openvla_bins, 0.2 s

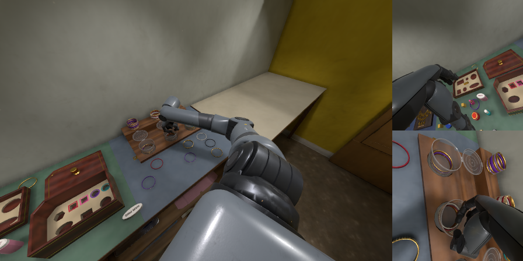R -140 2 835, 41 54 74, -90 13 41, 4, tips 18 31 107, 25 61 109, 6 44 75, -13 40 66. L -554 193 156, 0 73 68, 81 40 -43, 96, tips 17 13 122, 29 -106 123, 6 -107 125, -18 -107 121. Base. Head -54 43. Camera 630, 0 -73 -68

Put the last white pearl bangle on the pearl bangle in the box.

129 124 125 128 128 128 11 128 128 128 128 128 128 128 128 128 128 128 128 128 128 128 128 128 128 255 128 128 128 128 128 128 128 128 128 128 128 128 128 128 128 128 128
